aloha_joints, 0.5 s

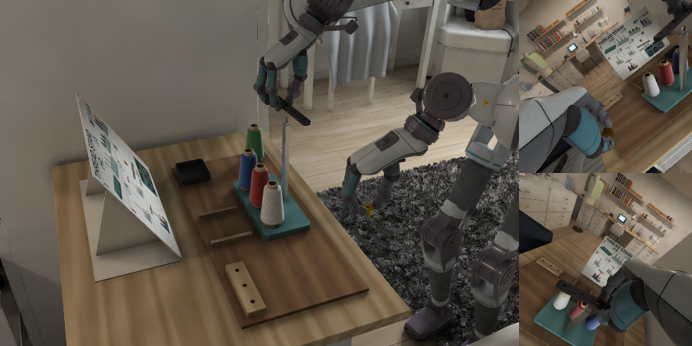R joints 72 52 -51 124 40 -96 66, 660 -224 293, 4 -1 -100, 98 -22 4, 13, tips 21 40 152, 33 72 155, 9 74 154. L joints 91 49 -84 114 51 -63 50, 689 98 202, 0 0 -100, -93 38 0, 17, tips 22 -39 153, 33 -76 154, 9 -76 154. Torso joints 521. Camera 1340 646 807, -49 -68 -54, -81 58 0
[1.597, 0.847, -1.475, 1.989, 0.885, -1.096, 0.875, 0.14, 0.022, -0.039, 0.153, 0.033, -0.076, 0.154, 0.009, -0.076, 0.154, 1.254, 0.913, -0.886, 2.172, 0.695, -1.681, 1.158, 0.11, 0.021, 0.040, 0.152, 0.033, 0.072, 0.155, 0.009, 0.074, 0.154, 0.521]

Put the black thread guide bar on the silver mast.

[1.597, 0.847, -1.475, 1.991, 0.884, -1.097, 0.876, 0.01, 0.023, -0.049, 0.151, 0.033, -0.072, 0.153, 0.009, -0.071, 0.152, 1.228, 0.888, -0.905, 2.170, 0.635, -1.723, 1.237, 0.00, 0.023, 0.054, 0.148, 0.032, 0.063, 0.152, 0.008, 0.069, 0.152, 0.521]
